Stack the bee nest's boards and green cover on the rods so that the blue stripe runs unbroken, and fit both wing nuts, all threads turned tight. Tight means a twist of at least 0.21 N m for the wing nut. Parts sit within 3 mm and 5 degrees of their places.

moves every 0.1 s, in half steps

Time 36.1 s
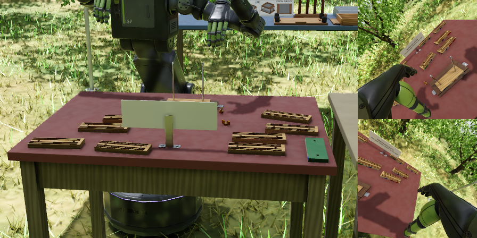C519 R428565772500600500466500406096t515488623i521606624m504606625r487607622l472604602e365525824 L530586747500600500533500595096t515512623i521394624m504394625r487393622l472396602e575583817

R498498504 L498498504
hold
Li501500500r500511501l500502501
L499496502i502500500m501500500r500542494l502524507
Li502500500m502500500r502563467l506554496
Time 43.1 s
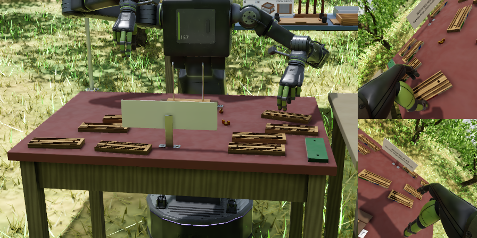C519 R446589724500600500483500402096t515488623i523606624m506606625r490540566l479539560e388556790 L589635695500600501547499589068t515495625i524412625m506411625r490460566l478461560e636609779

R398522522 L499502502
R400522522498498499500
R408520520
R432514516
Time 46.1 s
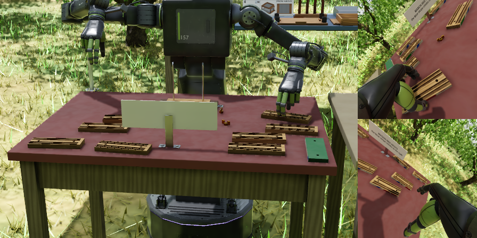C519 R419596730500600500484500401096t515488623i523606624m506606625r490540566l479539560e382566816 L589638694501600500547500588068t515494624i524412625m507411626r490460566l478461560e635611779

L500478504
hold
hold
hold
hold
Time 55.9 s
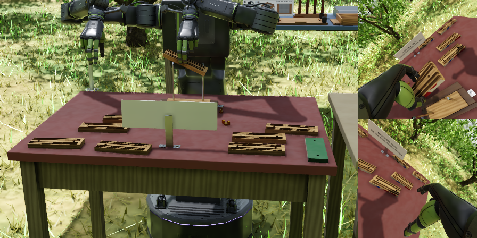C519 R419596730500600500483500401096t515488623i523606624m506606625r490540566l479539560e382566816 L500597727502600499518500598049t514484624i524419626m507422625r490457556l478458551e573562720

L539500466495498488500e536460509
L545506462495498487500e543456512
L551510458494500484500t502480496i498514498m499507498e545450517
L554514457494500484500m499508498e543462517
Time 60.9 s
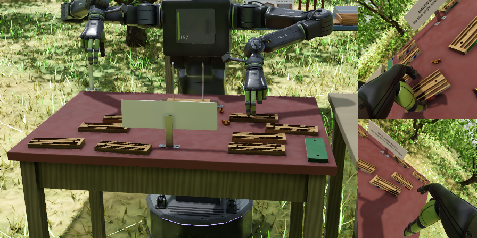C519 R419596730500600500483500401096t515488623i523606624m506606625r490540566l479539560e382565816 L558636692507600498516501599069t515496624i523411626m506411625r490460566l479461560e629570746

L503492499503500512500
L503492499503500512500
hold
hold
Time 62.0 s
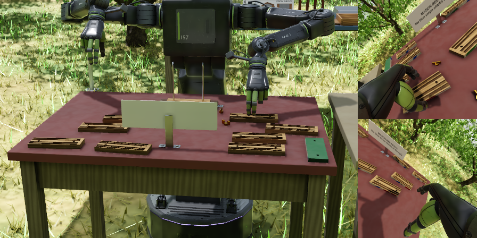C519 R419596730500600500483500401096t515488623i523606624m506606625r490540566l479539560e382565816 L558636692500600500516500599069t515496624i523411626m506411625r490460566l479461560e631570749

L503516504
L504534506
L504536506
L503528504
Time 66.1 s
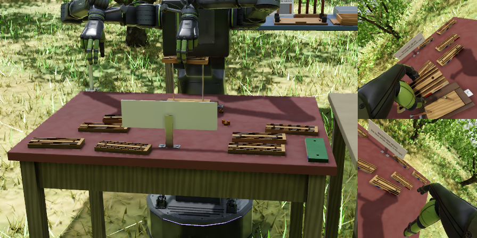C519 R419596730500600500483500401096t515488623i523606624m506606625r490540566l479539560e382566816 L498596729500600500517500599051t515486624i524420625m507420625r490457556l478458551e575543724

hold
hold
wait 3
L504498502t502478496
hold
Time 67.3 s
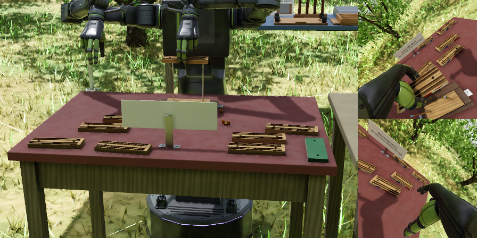C519 R419596730500600500483500401096t515488623i523606624m506606625r490540566l479539560e382566816 L498596729500600500517500599050t515486624i524420626m506420625r490457556l478458551e575543724

L509494531499502497500
L510492543
L512494548501502498500
L511502537
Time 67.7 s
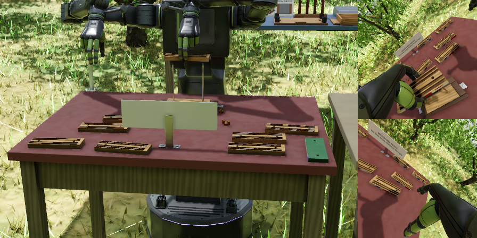C519 R419596730500600500483500401096t515488623i523606624m506606625r490540566l479539560e382566816 L500595737501600500518500598050t515486624i524420625m506420625r490457556l478458551e572541725

L507512521t501476496m500512497
L504516511
L502516505
L501514503
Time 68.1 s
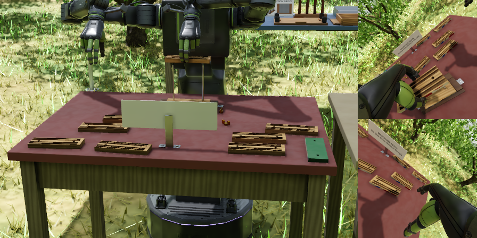C519 R419596730500600500483500401096t515488623i523606624m506606625r490540566l479539560e382566816 L501599740501600500518500598051t515486625i524420625m506420625r490457556l478458551e571542724

L502510501
L504506502
hold
hold
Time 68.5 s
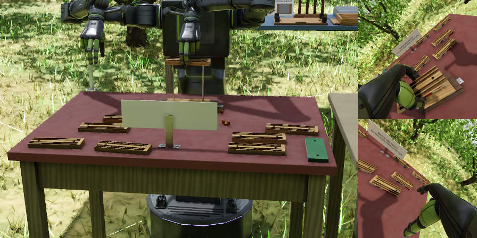C519 R419596730500600500483500401096t515488623i523606624m506606625r490540566l479539560e382566816 L501601740501600500518499598051t515486625i524420625m506421625r490457556l478458551e570543724

hold
L502498501
L503500499
L502508501
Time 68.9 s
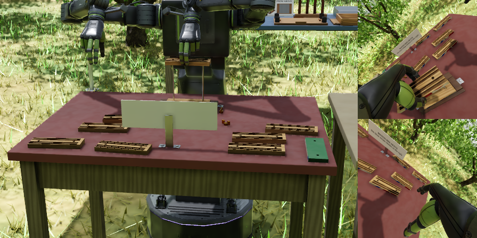C519 R419596730500600500483500401096t515488623i523606624m506606625r490540566l479539560e382566816 L501601740501600500518499598051t515486625i524421625m506421625r490457556l478458551e570543724

L502514501
L504510502
hold
hold
hold
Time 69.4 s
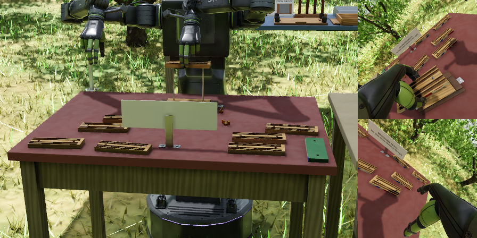C519 R419596730500600500483500401096t515488623i523606624m506606625r490540566l479539560e382566816 L501603740501600500518499598051t515486625i524421625m506421625r490457556l478458551e570545723

L502516501
L502534501
L502552501
L503560504e484530492
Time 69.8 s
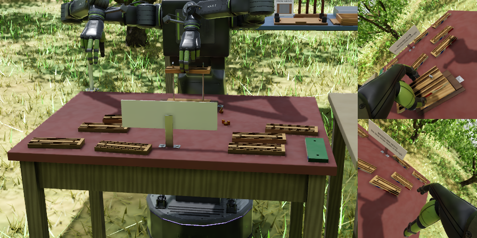C519 R419596730500600500483500401096t515488623i523606624m506606625r490540566l479539560e382566816 L501610739501600500518499598051t515486625i524421625m506421625r490457556l478458551e569549722

L503564504e484532492
L502566501e484540492
L504566502500498500500e480542495
L503564504
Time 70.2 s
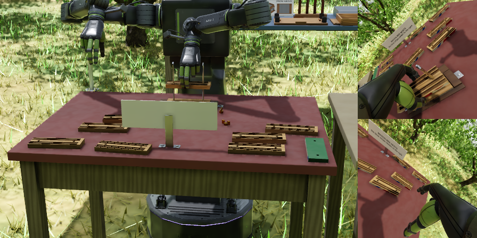C519 R419596730500600500483500401096t515488623i523606624m506606625r490540566l479539560e382566816 L501625740501600500518499598051t515486625i524421625m506421625r490457556l478458551e565557720

L501558503
L502548501
L504534502
L504522502
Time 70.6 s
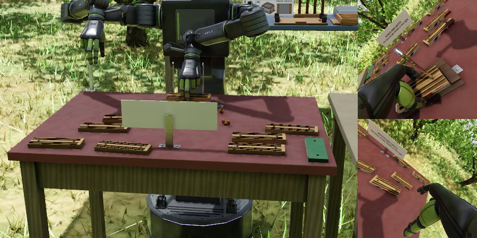C519 R419596730500600500483500401096t515488623i523606624m506606625r490540566l479539560e382566816 L501637740501600501518499598051t515486625i524421625m506421625r490457556l478458551e563565719

L502510501
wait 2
Lt501488499i500505500m500506499
Lt499500500i500501500m500501500
Lt500502500i500498500m500498500
Lt500504500i500496500m500496500
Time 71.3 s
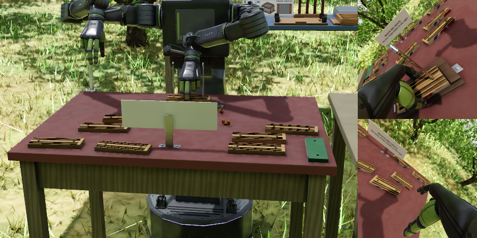C519 R419596730500600500483500401096t515488623i523606624m506606625r490540566l479539560e382566816 L501638740501600500518500598054t514489625i524420625m506420625r490457556l478458551e563566719

Lt500509500i500490500m500490500r500501502l500501501
Lt500508500i500492500m500492500r500500504l501503503
Lt500504500i500496500m500495500r500501504l500502505
Lr500503504l500501503
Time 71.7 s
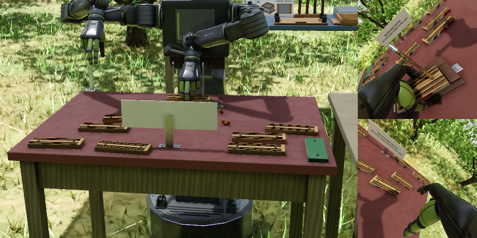C519 R419596730500600500483500401096t515488623i523606624m506606625r490540566l479539560e382566816 L501638740501600500518499598070t514496625i524411625m506411625r490457560l479461554e563566719

Lt501499500r500503504l500500502
L502496501r500501505l501500502
L502486501
L504470502r500500502
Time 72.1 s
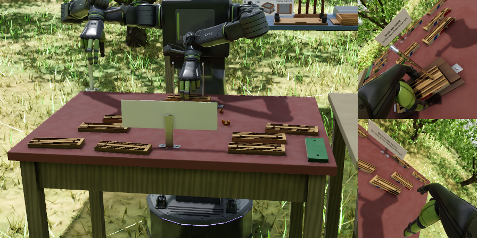C519 R419596730500600500483500401096t515488623i523606624m506606625r490540566l479539560e382566816 L501637740501600500518499598069t515496625i524411625m506411625r490460565l479461557e563566719

L504448502r500500501l500500502e508462502
L502426501e508446506
L500414500l500500502e514442507
L502410501
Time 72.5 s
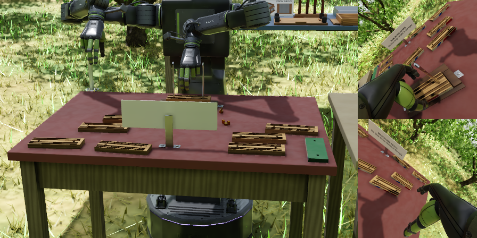C519 R419596730500600500483500401096t515488623i523606624m506606625r490540566l479539560e382566816 L501623740501600500518499598069t515496625i524411625m506411625r490460566l479461559e566555720

L502410501
L502410501
L508414497500502500500
L521420493
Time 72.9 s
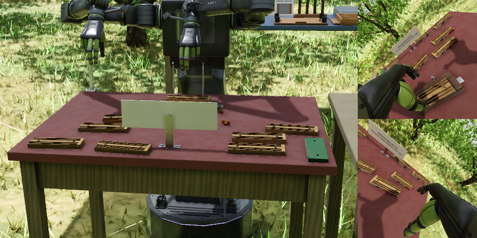C519 R419596730500600500483500401096t515488623i523606624m506606625r490540566l479539560e382566816 L501603739502600500518499598069t515496625i524411625m506411625r490460566l479461559e571545723

L547440481
L574466467e600494518
L591486460499500502500
L596496458
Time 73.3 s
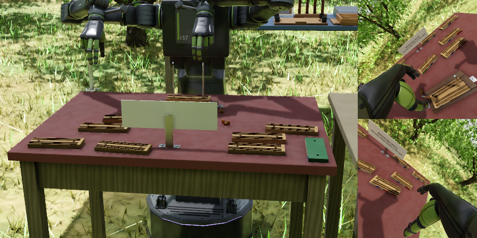C519 R419596730500600500483500401096t515488623i523606624m506606625r490540566l479539560e382566816 L516595733501600500518500598069t515496625i524411625m506411625r490460566l479461559e591543727

L596498458
L594498459
L593498461499500502500
L594496457e605538576
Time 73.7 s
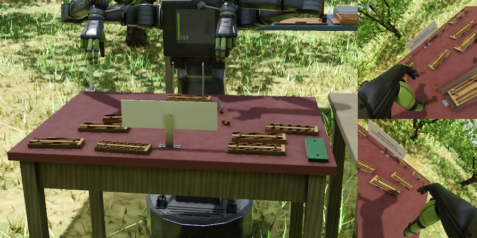C519 R419596730500600500483500401096t515488623i523606624m506606625r490540566l479539560e382566816 L536594723501600500518500598069t515496625i524411625m506411625r490460566l479461559e618552738

L594496457e589530581
L596498458
L594498457499498502500
L594496457
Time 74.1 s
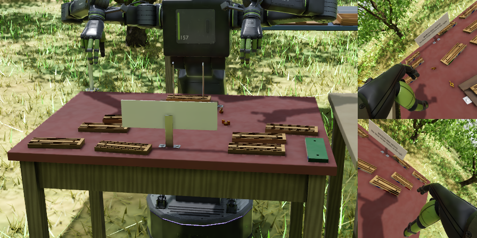C519 R419596730500600500483500401096t515488623i523606624m506606625r490540566l479539560e382566816 L558594713500600501518499598069t515496625i524411625m506411625r490460566l479461559e636560756

L591496460
L586496460498500499500
L570498465
L552498476497500501500
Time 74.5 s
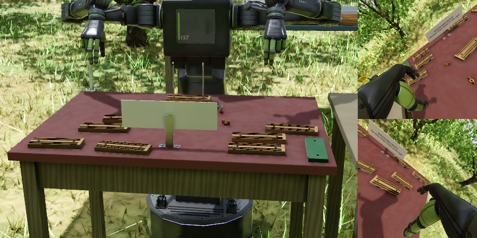C519 R419596730500600500483500401096t515488623i523606624m506606625r490540566l479539560e382566816 L576594704500600501517499598069t515496625i524411625m506411625r490460566l479461559e643565769

L531498486
hold
hold
hold
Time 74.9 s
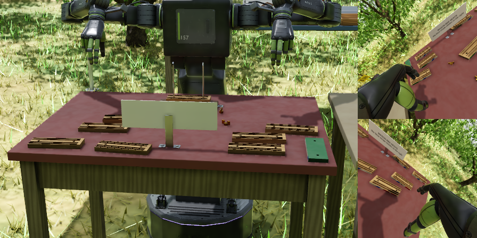C519 R419596730500600500483500401096t515488623i523606624m506606625r490540566l479539560e382566816 L580594702500600500517500598069t515496625i524411625m506411625r490460566l479461559e644566772

hold
hold
L497498501
hold
hold
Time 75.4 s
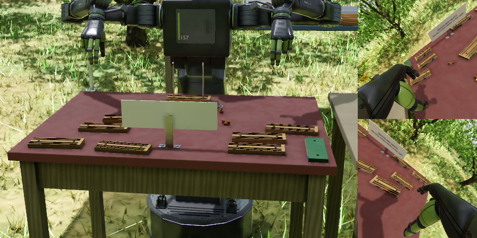C519 R419596730500600500483500401096t515488623i523606624m506606625r490540566l479539560e382566816 L580594702500600500517500598069t515496625i524411625m506411625r490460566l479461559e644566771

hold
R512510488t500511501i500485501m500488500
R526526475500498500500
R539544457500494500500t500514501i501487500m500488500
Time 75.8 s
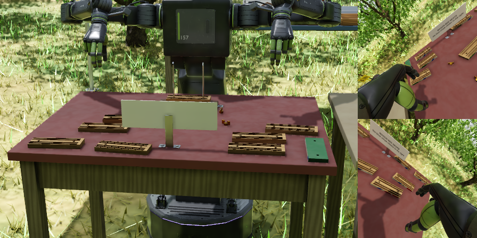C519 R423600726500600500485500401080t515498624i523591625m506596625r490540566l479539560e382565813 L580594702500600500517500598069t515496625i524411625m506411625r490460566l479461559e644566771

R551556445500494500500t500504501i500501500m500499500
R558562440500494500500t500516501i500494501m500492500r500500498l500500498e515498418
R559564438498494499500t500503500i500497500m500498500r500500499l500500499
R559564438498492499500t501515499i500490499m500492499r500500498l500500498
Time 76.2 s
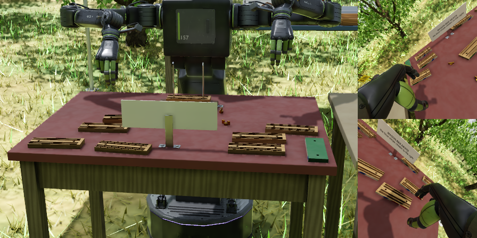C519 R435614712500600500490500401065t515508625i524586626m506590625r490540565l478539559e385566796 L580594702500600500517500598069t515496625i524411625m506411625r490460566l479461559e644566771

R558566440500492500500t500496499i500502499m500499500r500500501l501500501
R555568442498494499500i500503500
R547566449498496499500
R532554467
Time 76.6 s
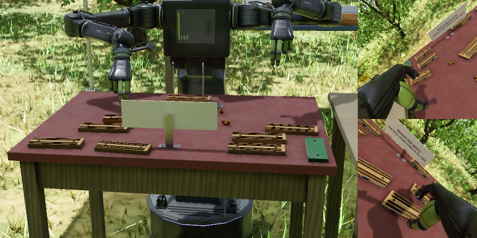C519 R447629700500600501494501400067t515506624i524588625m506588625r490540566l479539559e392571779 L580594702500600500517500598069t515496625i524411625m506411625r490460566l479461559e644566771

R517538484497498501500
R504520495
hold
hold
hold
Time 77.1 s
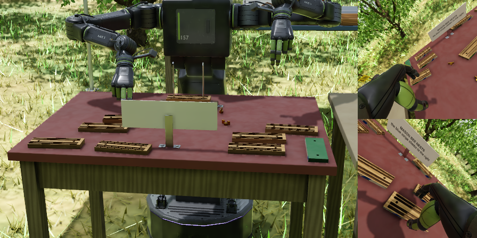C519 R448633699500600500495500400068t515505624i524588625m506588625r490540566l479539560e394574776 L580594702500600500517500598069t515496625i524411625m506411625r490460566l479461559e644566772

hold
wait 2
R498496504
Re501490498
hold
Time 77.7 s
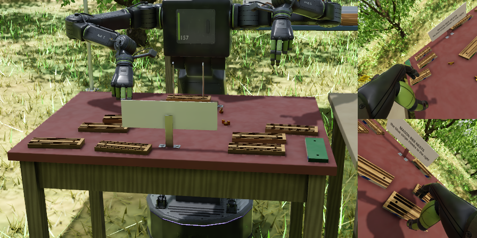C519 R448633699500600500495500400068t515505624i524588626m506588625r490540566l479539560e394573776 L580594702500600500517500598069t515496625i524411625m506411625r490460566l479461559e644566771

hold
R499498502
R499506502
R498522504
